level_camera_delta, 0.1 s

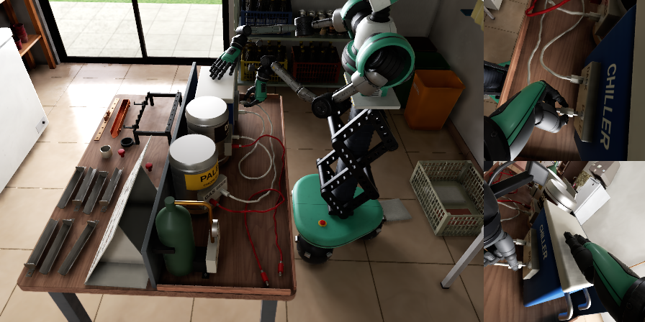R -57 900 1548, -13 98 -17, -53 -21 -82, 31, tips 55 104 74, 25 144 96, 2 155 99, -19 145 96, -40 122 85. L 18 992 1483, -67 69 28, -36 -62 70, 2, tips 7 -36 123, 16 -61 126, 7 -45 63, -10 -43 56, -22 -42 51. Base. Camera 1080, 0 68 73, 100 0 0

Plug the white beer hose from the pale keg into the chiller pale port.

R505521500508498493485t500500500i504496505m502477520r502497504l500499501 L488500503500500499498t511472488i505530486m500500500r500500500l500500500 B500500500
